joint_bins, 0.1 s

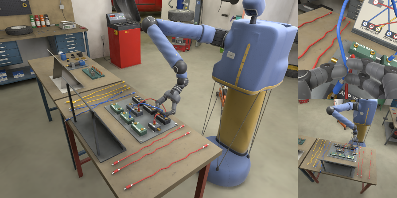R joints 105 32 -123 125 -44 -58 -125, 802 -64 97, 81 14 -57, 30 -93 19, 0, tips 0 -12 158, 15 7 160, -15 5 160. Torso joints 690. Base. Camera 1508 723 830, -53 -68 -51, -79 61 1

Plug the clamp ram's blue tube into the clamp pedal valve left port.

127 128 128 128 129 127 127 1 128 128 128 128 128 128 128 128 128 128 128 128 128
